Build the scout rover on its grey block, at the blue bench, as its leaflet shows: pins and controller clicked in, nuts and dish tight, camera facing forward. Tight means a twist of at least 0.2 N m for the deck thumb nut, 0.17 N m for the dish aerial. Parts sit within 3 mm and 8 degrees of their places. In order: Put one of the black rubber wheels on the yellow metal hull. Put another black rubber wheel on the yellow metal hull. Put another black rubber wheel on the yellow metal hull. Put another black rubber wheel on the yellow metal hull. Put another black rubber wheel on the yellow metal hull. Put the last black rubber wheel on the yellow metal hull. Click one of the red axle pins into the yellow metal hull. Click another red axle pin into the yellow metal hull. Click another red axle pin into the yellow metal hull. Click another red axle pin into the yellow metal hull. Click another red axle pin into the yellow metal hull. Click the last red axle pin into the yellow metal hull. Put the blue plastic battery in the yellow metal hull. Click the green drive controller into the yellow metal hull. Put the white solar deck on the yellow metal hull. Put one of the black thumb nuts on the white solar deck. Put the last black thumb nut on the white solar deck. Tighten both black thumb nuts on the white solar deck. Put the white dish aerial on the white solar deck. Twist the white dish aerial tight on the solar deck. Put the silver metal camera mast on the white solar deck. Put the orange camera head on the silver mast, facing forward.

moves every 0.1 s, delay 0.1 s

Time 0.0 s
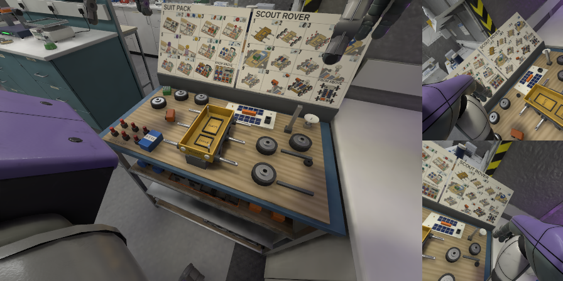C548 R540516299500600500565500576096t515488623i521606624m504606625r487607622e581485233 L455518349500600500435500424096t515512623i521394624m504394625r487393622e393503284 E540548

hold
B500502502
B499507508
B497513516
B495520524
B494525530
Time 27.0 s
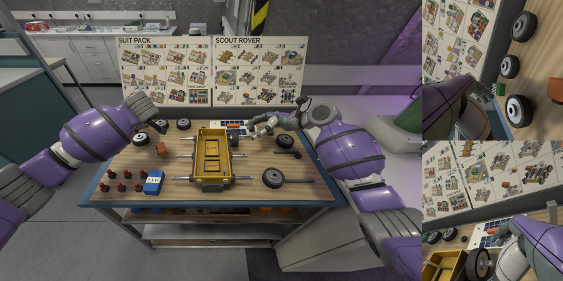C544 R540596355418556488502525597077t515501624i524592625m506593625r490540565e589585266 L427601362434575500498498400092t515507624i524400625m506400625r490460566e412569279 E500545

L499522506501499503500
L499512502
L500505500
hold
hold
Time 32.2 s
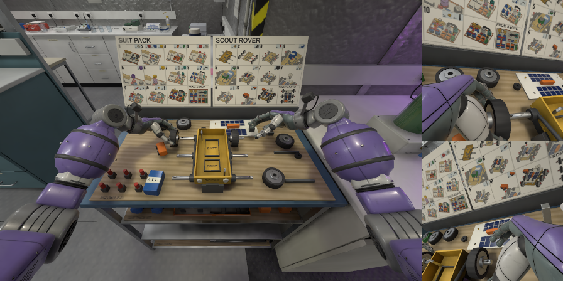C544 R542594354418555488502525597077t515501624i524592625m506593625r490540566e590584265 L463608358570570484502476403063t515492624i524413625m506414625r490456555e418587269 E500545

L502502501499500495500t502484499i499508500m500507499
L503501501t502486499
L505500500t502480498i499511500m500509499
L506499500t502477497i499512499m500510498
L506500500
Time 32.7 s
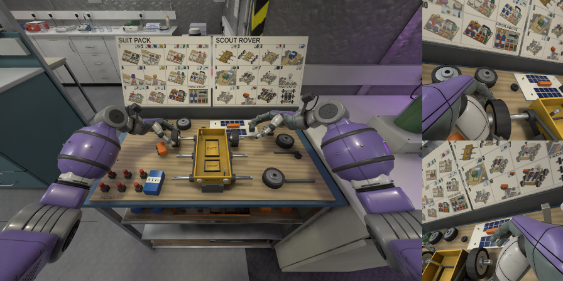C544 R542594354418555488502525597077t515501624i524592625m506593625r490540566e590584265 L465608358573566483501475403064t516492624i524413626m506414625r490456555e420587270 E500545

L506500500
L506500500t501478498
L506500500t501481498i499510500m500509499
L506500500t501483499i499509500m500507499
L506499500t501485499i499508500
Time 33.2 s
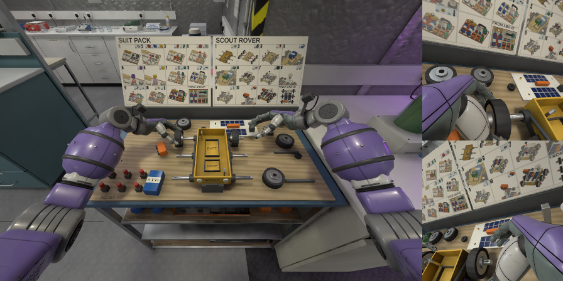C544 R542594354418555488502525597077t515501624i524592625m506593625r490540566e590584265 L468608358573566483501475403064t516492624i524413625m506414625r490456555e421588270 E500545

L506499500m500506499
L506500500t501484499i499509500m500507499
L505500500t501482499i499510500m500508499
L505500500t501481498
L506499500m500509499
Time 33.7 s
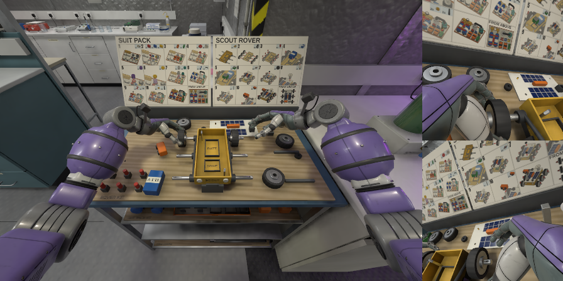C544 R542594354418555488502525597077t515501624i524592625m506593625r490540566e590584265 L471608358573566483501475403064t516492624i524413625m506413625r490456555e422588270 E500545

L506499500t501480498i499511500
L506500500
L506500500
L506500500
L506499501
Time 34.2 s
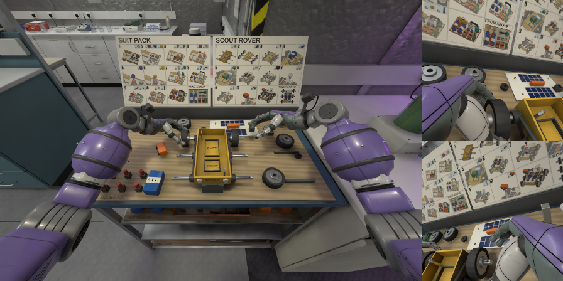C544 R542594354418555488502525597077t515501624i524592625m506593625r490540566e590584265 L474608358573566483501475403064t515492624i524413626m506413625r490456555e424588271 E500545

L506499501
L505500500
L506500500
L506500500
L506500500
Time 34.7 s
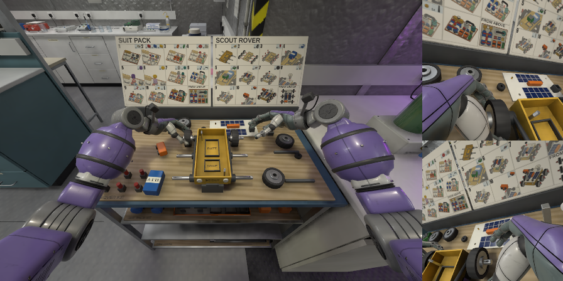C544 R542594354418555488502525597077t515501624i524592625m506593625r490540566e590584265 L478608358573566483501475403064t515492624i524413626m506414625r490456555e425589271 E500545

hold
hold
hold
R501500497500500497500t500498500i500502500m500502500 Lt502484499i499509500m500507499
R502501494501499493500t500492500i500508500m500508500 Lt501495500i500503500m500503500
R502501491501499490500 L501499500t500501500i500499500m500499500
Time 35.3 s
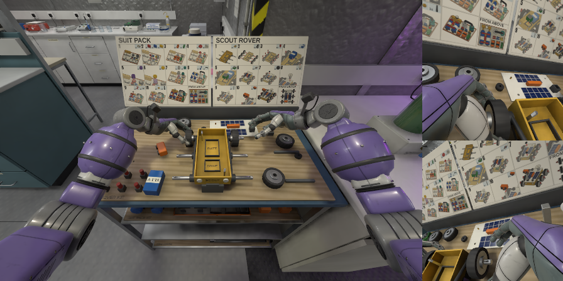C544 R542595354419557488503525597077t515501624i524593625m506593625r490540566e591584265 L479608358573566483501475403064t515492624i524413626m506413625r490456555e426589271 E500545

R502501489501498488500 L500499500t500501500i500499500m500499500
R503501487502498485500 L498497501t500502500i500498500m500498500
R503501486503497483500 L495495501t501502500i500498500m500498500
R503502484502497482500 L490492502t501506500i500495500m500495500r500501502
R503502484502497483500 L486489502t500505500i500497500m501497500r500502505
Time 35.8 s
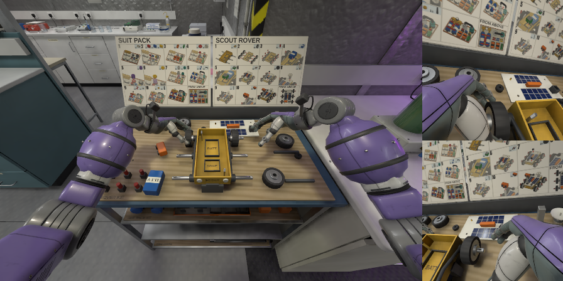C544 R543596348433573488505521598092t515493624i524600625m506600625r490540566e596582263 L478607358573566483500475403068t514494624i524411626m506411625r490456555e425588272 E500545

R503502484502497483500 L483485502t500503500r500503506
R503503484502497482500 L482483500r500502507
R503502485502498482500 L481482495r500501505
R503502484502498482500 L480481490r500500504
R502502484502497482500 L483484490
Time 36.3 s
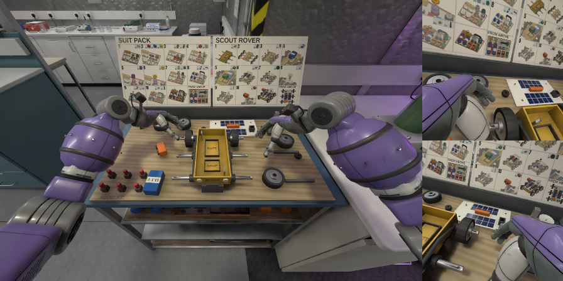C544 R546598339463592488507515599093t515493624i524600625m506600625r490540566e600578261 L469599358573566483501475403076t515499624i524408626m506408625r490460564e420585272 E500545

R502503484502497482500 L488488492
R502504485502497482500 L494494496
R502504484502497482500
R502504484502497482500 L500500500
R502504484502497482500
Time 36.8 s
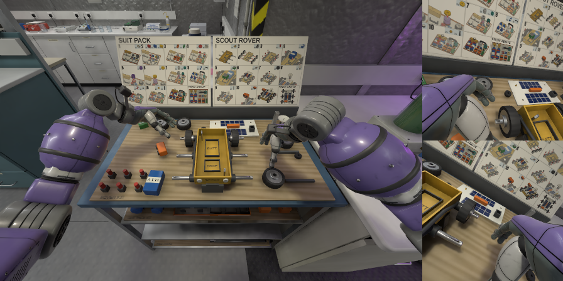C544 R549600331496600492506509599093t515493624i524600625m506600625r490540566e601576262 L464594355573567483501475403076t515499624i524408626m507408625r490459566e416584270 E500545

R502505484502497482500
R502505484502498482500
R502505484502498483500
R502507485502497483500
R502510486501498485500
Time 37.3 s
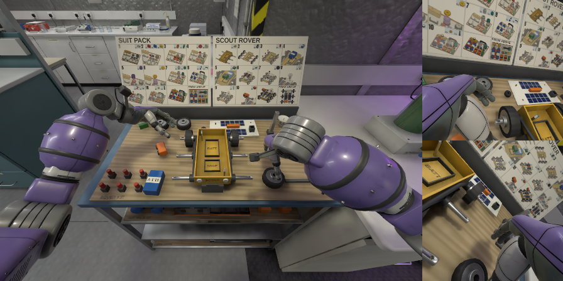C544 R551602322529596497503503600093t515493624i524600625m506600625r490540566e600577263 L464594355573566483501475403076t515499624i524408626m507408625r490459566e416584270 E500545

R502512489501499488500
R501515492501499492500
R500516496500499495500e500502498
R500510498
R500503500
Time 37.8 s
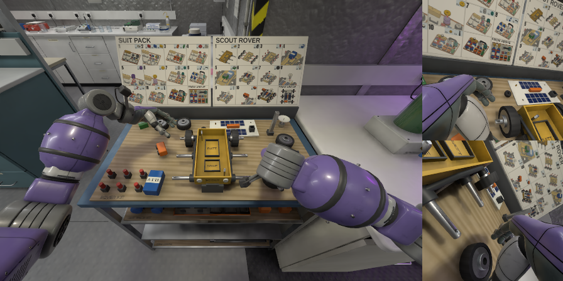C544 R553609317547588499501500600093t515493624i524600625m506600625r490540566e598579263 L464594355573566483501475403076t515499624i524408626m507408625r490459566e416584271 E500545

hold
hold
R500507500t500504500i500497500m500497500
R500513500t500510500i500491500m500492500
R500515500501499501500t500513500i500488500m500488500
